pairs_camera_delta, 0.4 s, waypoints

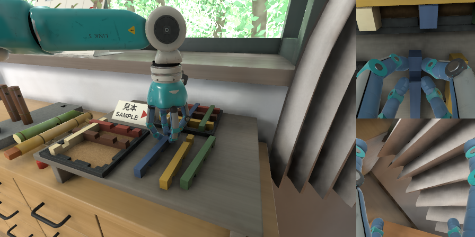R 344 36 239, 5 18 98, 99 8 -7, 126, tips 0 -73 123, 72 0 123, 0 72 123, -72 0 123. L -21 36 396, 1 90 44, 93 -17 33, 22, tips 0 17 124, 18 0 124, 0 -19 124, -17 0 124. Base. Camera 316, 0 -90 -44

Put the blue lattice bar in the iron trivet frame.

R: thumb thumb_x=+0 thumb_y=+0 thumb_z=+0 index index_x=+0 index_y=+0 index_z=+0 middle middle_x=+0 middle_y=+0 middle_z=+0 ring ring_x=+0 ring_y=+0 ring_z=+0 | L: position x=+0 y=-4 z=-2 grip=-20 thumb thumb_x=+0 thumb_y=-23 thumb_z=-15 index index_x=-33 index_y=+0 index_z=-23 middle middle_x=+0 middle_y=+30 middle_z=-21 ring ring_x=+31 ring_y=+0 ring_z=-23 | base forward=+0 left=+0 turn_left=+0.0
